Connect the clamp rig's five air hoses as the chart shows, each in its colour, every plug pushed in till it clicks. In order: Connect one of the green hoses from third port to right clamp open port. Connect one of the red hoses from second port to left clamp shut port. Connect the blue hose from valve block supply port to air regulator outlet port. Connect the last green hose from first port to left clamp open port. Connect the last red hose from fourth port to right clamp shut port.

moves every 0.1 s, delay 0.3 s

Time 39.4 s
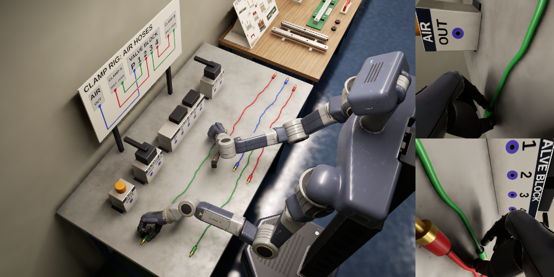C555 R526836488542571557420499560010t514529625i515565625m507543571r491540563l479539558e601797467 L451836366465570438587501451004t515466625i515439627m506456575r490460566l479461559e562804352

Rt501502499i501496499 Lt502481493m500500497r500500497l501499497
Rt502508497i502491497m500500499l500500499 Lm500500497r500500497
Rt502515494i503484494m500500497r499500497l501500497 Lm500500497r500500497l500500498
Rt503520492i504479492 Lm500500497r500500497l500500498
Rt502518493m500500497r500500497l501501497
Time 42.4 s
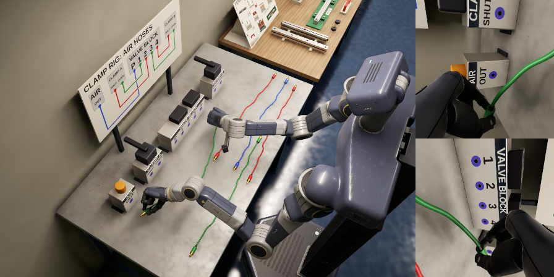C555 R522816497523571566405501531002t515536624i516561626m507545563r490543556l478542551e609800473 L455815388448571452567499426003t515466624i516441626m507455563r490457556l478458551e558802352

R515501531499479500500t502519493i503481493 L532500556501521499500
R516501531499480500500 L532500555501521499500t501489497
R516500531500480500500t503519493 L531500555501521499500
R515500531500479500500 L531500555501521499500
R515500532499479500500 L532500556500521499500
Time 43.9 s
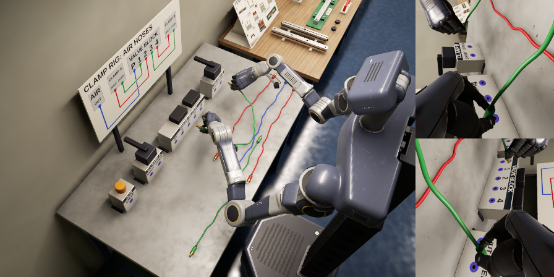C555 R541818550450575544435501424001t515537624i516561626m507545563r490543556l478542551e633795496 L506816486440574529455499411002t515465624i516442626m507455563r490457556l478458551e538789374

R492511503501499500500t501512497i502488496 L489513506
R496505500t501510497i502490497 L493506500
R499500499t501509497i501491497 Lt502486495i503514495
Lt501491497i501509497
hold
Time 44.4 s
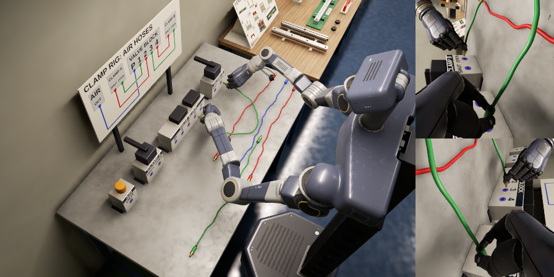C555 R536827558443575534449500414002t515536624i515561626m507545563r490543556l478542551e624785506 L504826503445575536445500416002t515465624i516442626m507455563r490457556l478458551e536781389

hold
hold
R500499498 L500500498
R500499497 L500500497
hold
hold
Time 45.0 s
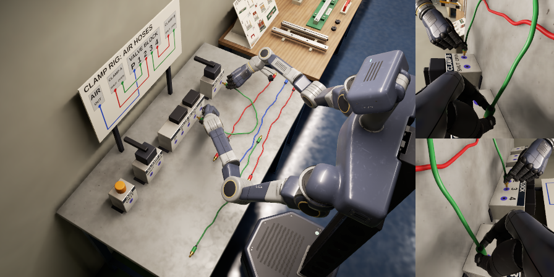C555 R535827559443575535449501414002t515536624i515561625m507545563r490543556l478542551e624785506 L504826503445575536445500416003t515466624i516441626m507455563r490457556l478458551e536781389

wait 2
R500498499
R499498499 L499499500500499500500
R498498500 L497499502500497499500
R497498500 L497498503500496499500
R496498500 L497498502
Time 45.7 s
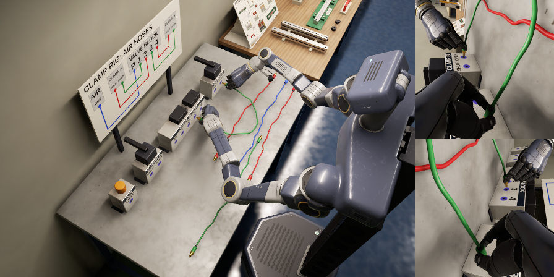C555 R535827558443575535449501414002t515536624i515561625m507545563r490543556l478542551e624785506 L503827502444575536446500416003t515466624i516441626m507455563r490457556l478458551e536782389

R497499501 L496499501
R497499501 L496499500500500500500
R497498500 L497499500
R498498500500500501500t500510497i502489497 Lt500488497i502512496
Rt500512496i502488496 Lt500486496i502514495
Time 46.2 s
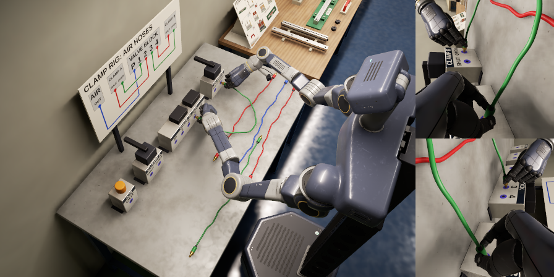C555 R533827559443575535449501414002t515536624i515561625m507545563r490543556l478542551e622783507 L501827504444576534449500414003t516466624i516441626m507455563r490457556l478458551e536780391

Rt500514496i502486496 Lt500485495i503515495
R499499499t500515495i502484494 Lt500483494i503517494
R498499499t500518494i503481493 L498499498t500480493i503520492
R497499500t501519493 L497499499t500481493i503520492
R496499501 L495500499
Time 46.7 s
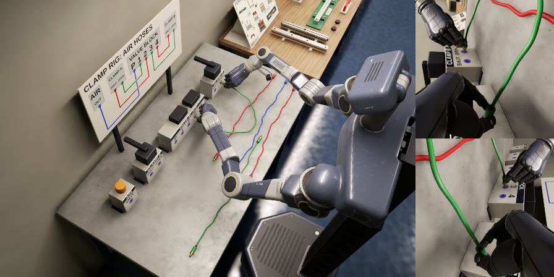C555 R533827560443574534449500414001t515536624i515561626m507545563r490543556l478542551e621782508 L501827504444576534449500414002t516465624i516441626m507455563r490457556l478458551e536779392

R496499501t500519493 L494499500
R495498502 L494499500
R494498502 L493499501
R495499501 L494500501
hold
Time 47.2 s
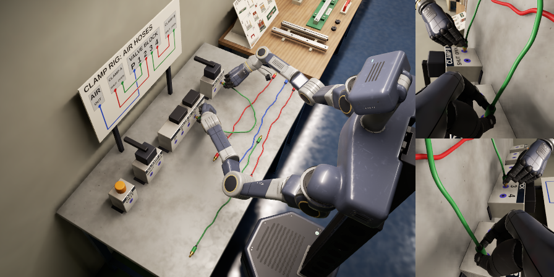C555 R532827560443575534449500414001t515536624i515560625m507545563r490543556l478542551e620782508 L500826505444576534449500414002t516465624i516441626m507455563r490457556l478458551e536779393

hold
R496499501
R497499501t500510497i502489497 L496499499t499490497i501511496
R499499500t500501500i500499500 L498499499t500499500i500501500
R500499499t500499500i500501500 L499499499t500501500i500499500
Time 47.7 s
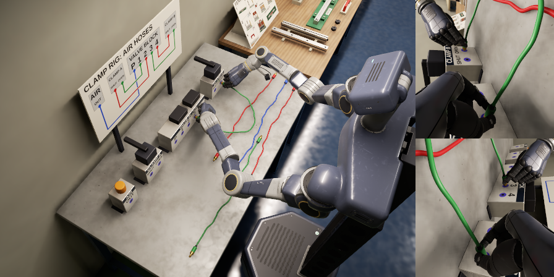C555 R532827560443575534449500414001t515536624i516560625m507545563r490543556l478542551e619781508 L500827505444576534449500414002t517465624i516441626m507455563r490457556l478458551e536778394

Rt499497500i499502500 L500499499t500503500i500498500
R502499497t499497500i499503500 L503500497t500504500i500497500
R507499494t500497500i500504500 L509500494t499505500i499495500m500500502r500501502l500501502
R510499492t500499500i500501500 L513499492t500502500i500497500
R510499492t500498500i500499500m500499505r500498504l501498504 L512499492t499500500m500502504
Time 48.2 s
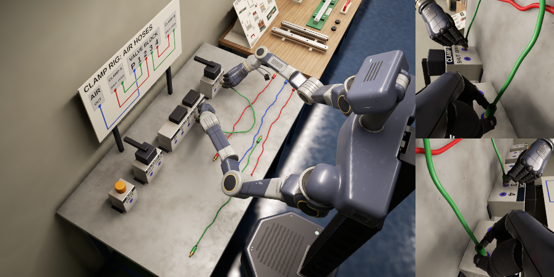C555 R531827560443574534449500414005t516533625i515563626m507545563r490543556l478542551e619781508 L499827505444576534449500414006t517468624i516439626m507455563r490457556l478458551e536779393

R507499494t500506500i501494500m499499512r500497510l501497509 L509500494t499494500i501508499m499501510r500502509l501502507
Ri501493500 Li500508499
Rt500506500i501493500 L501500498t499494500i500507500
Rt499506500i500493500 L501499499t500495500i500505500
R501499498t499501499i500493499 Lt500495500i501506500
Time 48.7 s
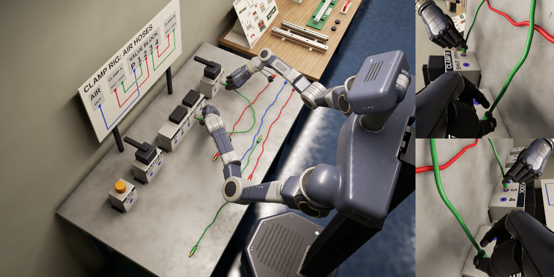C555 R535827558443574535449500414004t515534625i516562626m506543571r490540563l479539557e624785506 L504827502444576534449500414005t515468625i516439626m506457571r490460563l479461557e537782389

Rt500506498i501494498 Lt500498499i500504499
Rt501513496i502488496m500500498r500500499l500501498 Lt501490497i502511496m500500498r500499498l500499499
Rt501519494i503484494m500500497r500500497l501500497 Lt501484495i502517494m501500497r500500497l501500497
Rt501519494i503482494l501500497 Lt501482494i503518493l501500497
Rm500500497r500500497l501501497 Lm500500497r500500497l501500497
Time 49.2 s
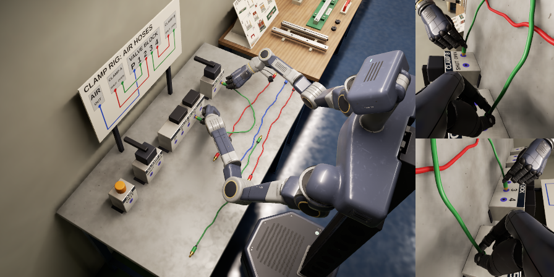C555 R535827558443574535449500414000t515537625i516556626m506544574r490540566l479539560e624786506 L504827502444576534449500414000t515464625i516444626m506456574r490460566l479461560e537782389

Ri503482493m500500497r500500497l501501497 Lm500500497r500500497l501500497
Rm500500497 L500498499m500500497r500500497
R499498500m500500497r500501497l500500498 L500497500m500500497r500500497l500500498
R498497500 L498497500
R496497501m501500497r500501497l500500498 L495497501m500500497r500499497l500499498
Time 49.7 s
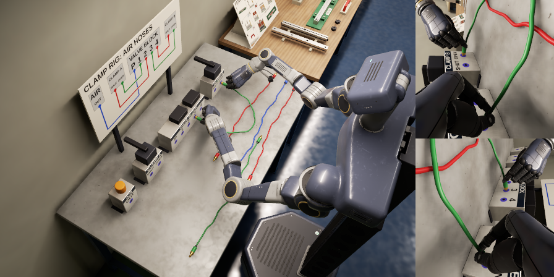C555 R535827558443574535449500414000t516538625i517555626m506544569r490540561l479540555e624786506 L504827502444576534449500414000t515463625i516446626m506456569r490460561l479461555e537782389

R494497503 L493498501
R492497504m500500497r500501498l500501498 L491499501t501483494m500500497
R490498504 L489499502r500499499l500499499
R489498505 L487499503
R488497506m500501499r500501499l500501499 L485499503m500499499r500499499l500499499
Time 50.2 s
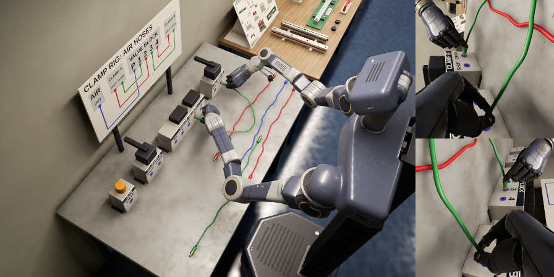C555 R535827558443575534449500414000t517538625i518556627m507544565r490541557l479540552e623784507 L504826503444576534449500414000t515463625i516445626m506456565r490460558l479460552e537781390

R486497507 L484499503
R486497507 L483500503
R489499505 Lt498483494r499499499l500499500
hold
R489499505
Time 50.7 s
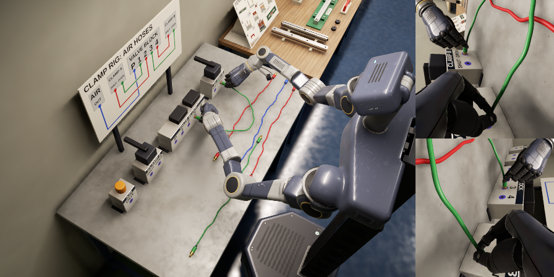C555 R533826559443575533449500414000t518538625i519556627m506545563r490543556l478542551e620781508 L503826504445576534448500415000t519463625i516446626m506455563r490458557l478459551e536779392

hold
R490499504t498516494i500483493l500500501 L488500502t498485495i503515495r500499500
R493499502t497506497i499493497m500499504r500498502l501499503 L491500501t497494497i501504497m500500502r500500503l500501501
R496499501t497493499i498507499m500500507r500498507l501498507e506502500 L495500500t496506499i499491499m500502508r500502508l501501504e497499497
R499498500t498488499i499513499m500499509r500499506l500498505 L498500499t495511499i498486499m500501507r500502505l501502505
R504493497t497487499i498514499r500499504l500499503 L503495496t495512500i497486500m500500504l501502506
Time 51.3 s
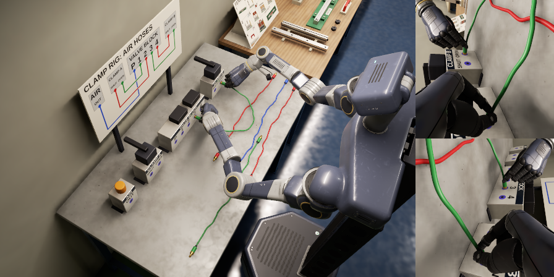C555 R533826559443575534449500414000t518538625i517556626m506545563r490542556l478542551e619781508 L502826504445576534448500414000t520463625i518446626m506455563r490457556l478458551e536779393

R512486492t498490500i499510500m500499504r500500502l500500502 L513487491t497509500i498491500m500500502r500500502
R521479490500503500500t499497500i499503500m500500502r500500502 L520480487500497500500t499503500i499498500m500500502
R526476490501509500500i500499500r500500502 L521479485499491501500t501500500m500500502r500500502l500500502
R529479494501515500500t500502500i500498500r500500502l500500501 L518484484499484501500m500500502r500500502
R530484502501520500500r500500502 L514488483500478501500m500500502
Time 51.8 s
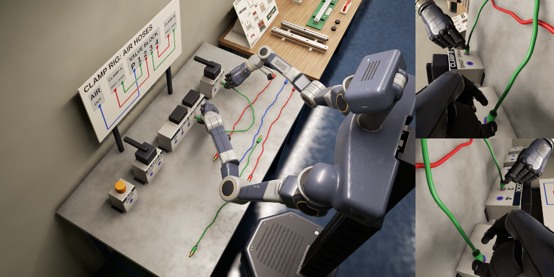C555 R535823558443575535448500414018t515524624i515570625m506543573r490540563l478540558e624785507 L504823502444576533450500414017t514476624i515430625m506456571r490460563l479461558e535781389

R530490508501524501500 L511491482500475501500
R530496511501525501500l501499501 L509494481499474502500
R530499514501524500500 L509496479499474502500
R530500516501524500500 L508498477500475502500
R530501516502525500500 L507501477500475502500
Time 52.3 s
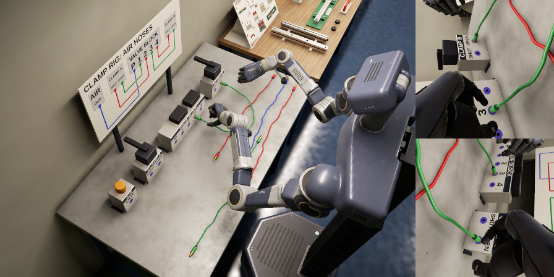C555 R553814559459573554421501438016t515525624i515569625m506544574r490540566l478540559e637796495 L513815492435575510483499401016t515475624i515431625m507456574r490459566l478461560e542788385

R529502516502525500500 L506503477499474501500
R529502517502524500500 L505503477499474501500e506498514
R529501517501524500500 L505504477498475502500
R529501517501524500500 L505505478498475502500
R528502517502524500500 L504506478499475501500
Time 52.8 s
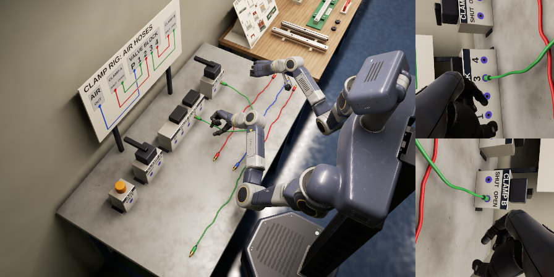C555 R571815570488572568402502481016t515525624i515568625m506544574r490540566l479539560e641802483 L516815479436573478532499405016t515475624i515431625m507456574r490459566l478461560e550793389

R528505516502525500500 L504510479499475501500
R527509516502525500500 L503514481499474501500
R522515514501523500500 L502516485499476501500
R515520509501519500500 L501516491499481501500
R508521504501513500500 L501516495499486501500
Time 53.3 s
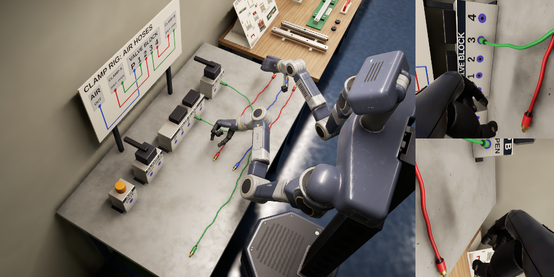C555 R588818580520571568404501528016t515525624i515568625m506544574r490540566l479539560e640805478 L519819466452571449572499431016t515475624i515431625m507456574r490459566l478461560e554791396

R503520501 L500515497500493501500
R501514499 L500513498500498500500
R501506498
L501501499
hold
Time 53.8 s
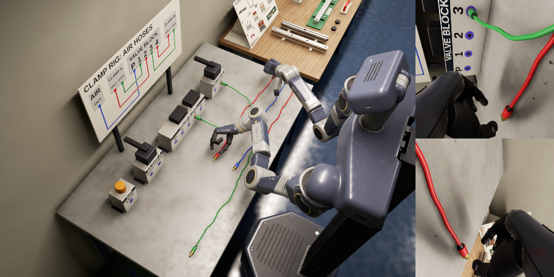C555 R594828584536570562414500551016t515525624i515568625m506544574r490540566l479539560e637805475 L520828462466570437588500453016t515475624i515431625m507456574r490459566l478461560e558788404

hold
R502506498499501500500t500502500i500499500 L502506497501500500500t500499500i501502500
R503513497499502500500t501507499i501494499m500500499r500500498l500501499 L504513496t500494499i501507499m500500499r500500499l501500498
R502514497t500502500i500499500m499500500r499500500l500501500 L503515497501501500500t500498500i500502500m500500501r500500501l501500500
R500512498t501507499i501494499m500500498r500500498l500500499 L501512498t500493499i500506499m500500499r500500499l500500499
R500508499t499502501i499498501m500500501r500500501l500500501 L501508498t500498501i500502501m500500501r500500501l500500501
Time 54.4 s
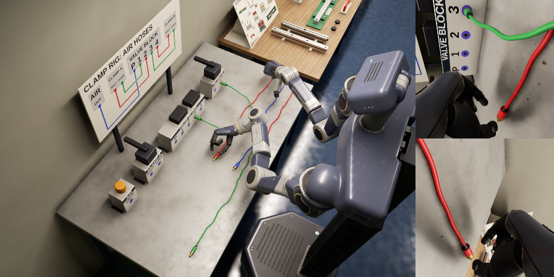C555 R595831584537570561414501551015t515526624i515568625m506544574r490540566l479539560e637806475 L520831462467570437588500453016t515475624i515431625m507456574r490459566l478461560e558789403

R500504499t499502501 L501505499t500498501i500503501
Rt500502501i500498501 Lt500498501i500503501
Rt500505500i500496500 L500502499500500499500t500496500i500505500
Rt501506500i501494500 Lt501495500i501507500
Rt500506500i501493500 L500502498t500494500i501508500
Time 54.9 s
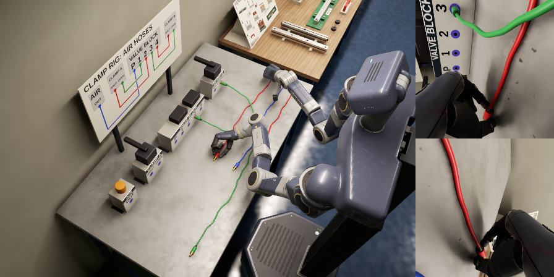C555 R595836583537570561415501552006t515532624i515563625m506543574r490540566l479539560e637806474 L521836462466571438588501452007t515469624i515438625m507457574r490460566l479461560e560790403

Rt501506498i501494498l500500499 Lt501495498i501507497l500500499
Rt501513495i502488495m500500497r500500497l500500498 Lt502488495i503513494m500500497r500500497l500500497
R501501499t503519492i504481492l501500497 L500502497t503481493i504520491l501500497
R501499499m500500497r500500497 L501500497m500500497r500500497
R501495498t502518493i503480492m500500497r500500497l501501497 L502496498t502483494m500500497r500500497l501499498
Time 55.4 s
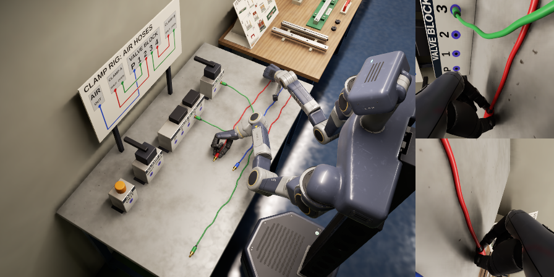C555 R595836583537570561414500552002t514535625i515561627m506544574r490540566l479539560e637806474 L521836462466571438588501452003t514467625i515441627m507457574r490460566l479461560e560790403

R501491498m500500497r500500497 L501491498m500500497l501500498
R501478499t502515495i502483494m500500497r500500497l500500498 L500479498t502486495i502517493m500500497r500500497l500500498
R501471499t501510497i502489496m500500497r500500497l500500498e503497508 L500471498t501491497i500511496m500500497r500500497l500500498
R500479498t501508498i501490497m500500497l500500498 L500480498t501493498i500510497m500500497l500500498
Rm500500497r500501497l500501498 L500493499i500509497m500500497r500499497l500499498
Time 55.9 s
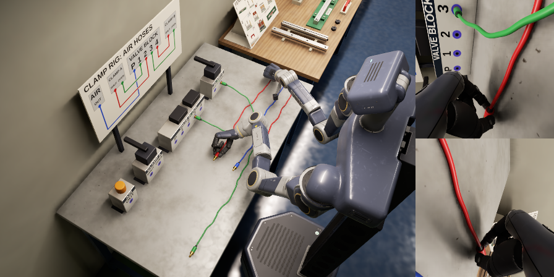C555 R595835583537570560415501552001t515536624i515560625m506544570r490540561l479540555e637806474 L521834462466571438588500452001t515465624i517441626m507456569r490460562l479460556e559790402

Ri501491497m500500497l500501498 Lm500500497l500499498
R501499500m500500497 Lm500499498
Rt501510497m500501498r499501499l500501499
R500497499500499501500 L500498498m500499499r500499499l500499499
R495488501500496501500 L498494499500503500500
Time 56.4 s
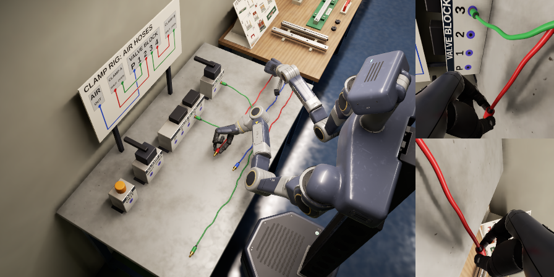C555 R595827583537571560414501552002t515535625i516560625m506544565r490541557l479541552e638805476 L521827462466571438588500452003t515466624i516441626m507456565r490459558l478459552e558789402

R489479502500492500500r500502499 L495489501500507500500
R479474494500488500500t501511497i502490497 L490483501500512500500
R469474482499484500500t501510497i501491497 L485479498500516499500
R462482465499481500500 L480481491501518499500e484508471
R460492452499479500500t501511497i501489497 L475484484501520499500
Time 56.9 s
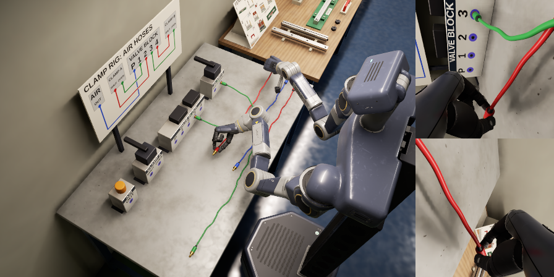C555 R592822584533571562411500546002t515535625i516560625m507545563r490542556l478542551e638804478 L520824463463571440585500448003t515467624i516442626m507455563r490458556l478458551e557790401

R459498447499478500500t501513496i502487496 L474490477500521499500t502489497i502510497r500499500
R460499447499478500500t502515495i503485495 L475495474500521499500t502487496i502512496
R461500447499478500500t503517494i503484494 L476499472500521499500t502485495i502514495
R461501448498478500500t503519493i503482493 L477500472500521499500t502484495i502516494
R460501448498478500500i503481493 L476500472501520499500t502482494i503518493r499499499
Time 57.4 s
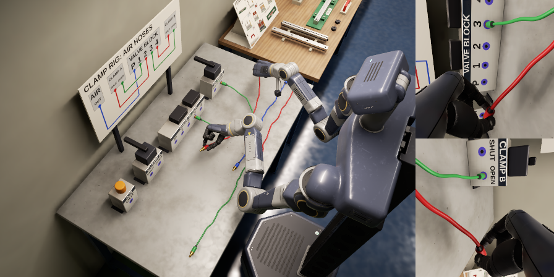C555 R571815565509572569401501511002t515535625i515560626m507545563r490543556l478542551e638805475 L507815458446572456562499421003t515467624i516442626m507455563r490458556l478458551e551795383

R461500449499478500500 L475500471501520499500
R461500449499478500500t503516494i502484494 L475500470500521500500
R461500449499478500500t503518493i501482493e496496512 L475500471500521500500e505500472
R461500449499478500500t503516494i501484494 L475501471500521499500e495495473
R461500450498478500500t503514495i502486495 L475501471500521499500
